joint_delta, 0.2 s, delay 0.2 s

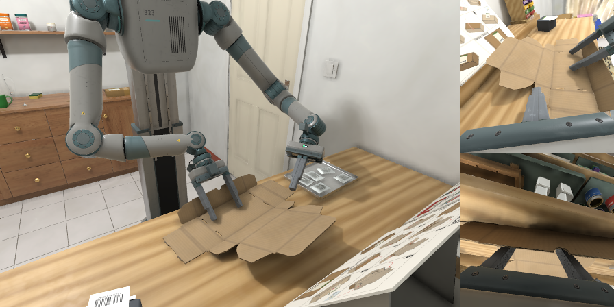R joints 28 18 -77 99 -13 -73 76, 547 -3 20, 72 8 -69, -11 99 0, 99. L joints 21 38 -32 83 87 -51 116, 624 221 79, 36 -70 -62, -90 -42 -5, 0. Torso joints 904. Base. Camera 1108 -372 567, -74 50 -45, 55 83 2

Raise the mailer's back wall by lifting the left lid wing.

R500500500492510505499500 L513374642204727485169501 B500500500
